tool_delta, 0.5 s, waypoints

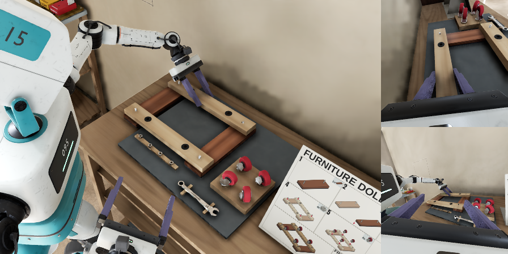R -108 822 550, 19 7 98, 93 29 -21, 128. L 62 1024 1122, 51 70 -51, -71 0 -71, 55. Base. Camera 1076, 1 73 69, 100 -1 0

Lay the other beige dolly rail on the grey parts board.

R500500499500500500500 L497500503500499500511 B500500500
